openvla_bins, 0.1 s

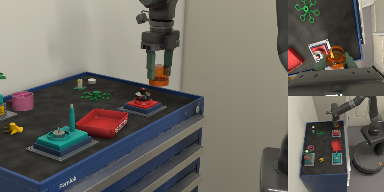R 43 -65 1366, -4 95 30, 70 -19 69, 56. Base. Camera 445, 3 -95 -31

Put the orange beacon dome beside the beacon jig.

132 136 137 128 142 132 107 128 128 128
